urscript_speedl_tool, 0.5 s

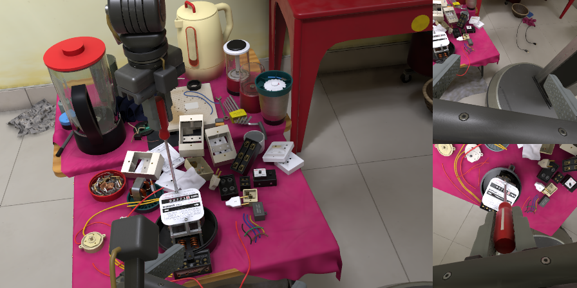R -143 519 669, 0 100 0, 63 0 77, 20. L -19 380 250, 39 49 78, 91 -5 -42, 110. Camera 808, -6 66 75, 100 9 0

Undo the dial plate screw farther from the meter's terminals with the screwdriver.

speedl(in_tool([0.000, -0.005, -0.001, -0.01, 0.00, -1.00]), a=5) # right
rq_move(255) # right
speedl(in_tool([0.000, 0.000, 0.000, 0.00, 0.00, 0.00]), a=5) # left
rq_move(0) # left
